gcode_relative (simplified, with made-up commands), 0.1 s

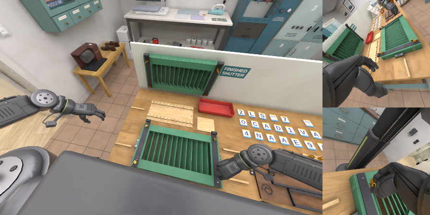R 220 -250 96, 1 0 -100, -62 78 0, 8, tips 12 28 104, 19 49 105, 5 48 106, -9 35 47, -18 35 43. L 303 394 211, 0 0 -100, -51 86 0, 53, tips 13 -6 104, 20 -72 105, 6 -72 105, -8 -34 55, -18 -33 50. Base. Camera 122 16 689, 56 13 -82, 22 -98 0

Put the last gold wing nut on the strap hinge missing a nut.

T1 G91 G1 X-6.8 Y0.1 Z-6.1 A0.0 B-0.1 C2.0 S0.0
